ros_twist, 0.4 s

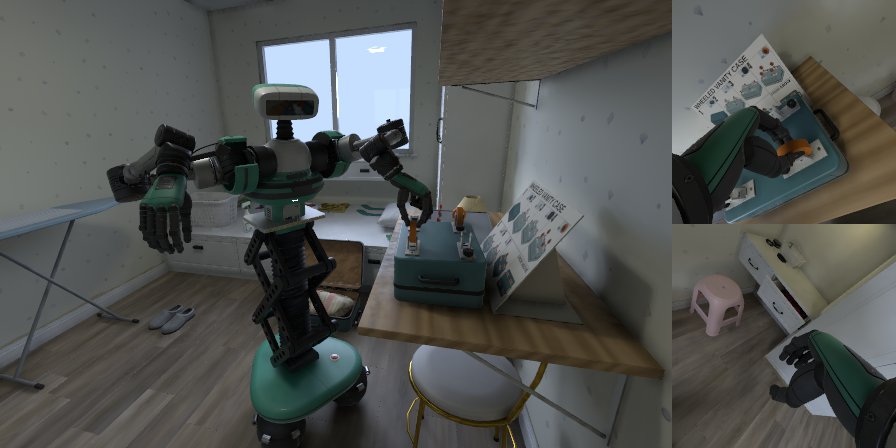R 423 -490 1116, 1 1 -100, 82 -57 0, 42, tips 15 18 125, 21 75 125, 4 76 125, -12 76 122, -28 78 109. L 590 45 1072, 1 1 -100, -81 -58 -1, 11, tips 15 -32 124, 23 -58 125, 6 -58 125, -10 -43 56, -22 -42 51. Base. Camera 1103 -626 1336, -75 59 -30, 63 78 -4

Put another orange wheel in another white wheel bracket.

right_twist: {linear: {x: 0.000, y: 0.000, z: 0.000}, angular: {x: 0.00, y: 0.00, z: 0.00}}
right_gripper: {position: 0.042}
right_thumb: {thumb_x: 0.000, thumb_y: 0.000, thumb_z: 0.000}
right_index: {index_x: 0.000, index_y: 0.000, index_z: 0.000}
right_middle: {middle_x: 0.000, middle_y: 0.000, middle_z: 0.000}
right_ring: {ring_x: 0.000, ring_y: 0.000, ring_z: 0.000}
right_little: {little_x: 0.000, little_y: 0.000, little_z: 0.000}
left_twist: {linear: {x: 0.000, y: -0.001, z: -0.024}, angular: {x: 0.00, y: 0.00, z: 0.00}}
left_gripper: {position: 0.000}
left_thumb: {thumb_x: -0.002, thumb_y: 0.002, thumb_z: 0.001}
left_index: {index_x: 0.000, index_y: 0.000, index_z: 0.000}
left_middle: {middle_x: 0.000, middle_y: 0.000, middle_z: 0.000}
left_ring: {ring_x: 0.000, ring_y: 0.000, ring_z: 0.000}
left_little: {little_x: 0.000, little_y: 0.000, little_z: 0.000}
cmd_vel: {linear: {x: 0.000, y: 0.000}, angular: {z: 0.000}}
